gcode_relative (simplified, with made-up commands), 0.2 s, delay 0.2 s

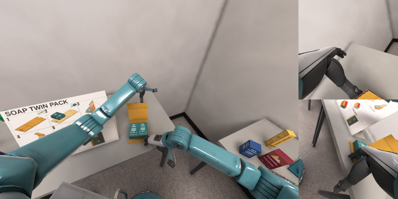R 360 39 17, -1 -5 -100, 29 96 -5, 96, tips 15 -12 123, 21 106 124, 4 106 125. L 620 184 139, 4 1 -100, -95 -31 -4, 96, tips 15 23 117, 21 -117 117, 4 -118 118. Base. Head 14 43. Camera 143 20 584, 71 17 -68, 23 -97 0

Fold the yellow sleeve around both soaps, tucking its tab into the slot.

T2 G91 G1 X-33.3 Y-10.6 Z-0.6
